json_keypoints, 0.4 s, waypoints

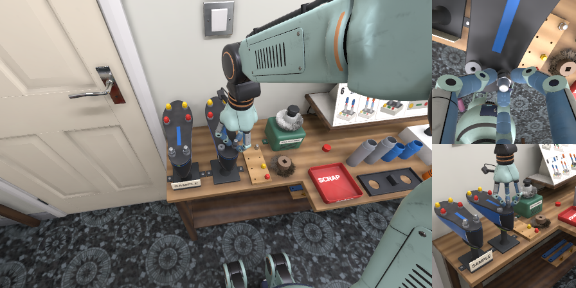R 397 84 201, 0 -1 -100, -17 -99 1, 22, tips 0 -19 146, 16 9 146, -17 9 147. Base. Head -9 52. Camera 55 198 647, 61 -10 -79, -16 -99 0
{"arm": {"points": [396.2, 84.7, 320.7, 400.2, 104.5, 200.6, 393.0, 63.3, 200.8], "thumb": [0.0, -18.6, 146.0], "index": [16.1, 9.1, 146.4], "middle": [-17.3, 9.4, 147.1]}, "base": [0.0, 0.0, 0.000], "head": [-0.160, 0.908]}

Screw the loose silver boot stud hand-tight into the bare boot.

{"arm": {"points": [396.6, 84.5, 320.7, 382.3, 99.6, 200.6, 411.5, 68.0, 200.9], "thumb": [0.0, -19.0, 146.1], "index": [16.5, 9.3, 146.4], "middle": [-17.0, 10.3, 146.1]}, "base": [0.1, -0.1, 0.000]}
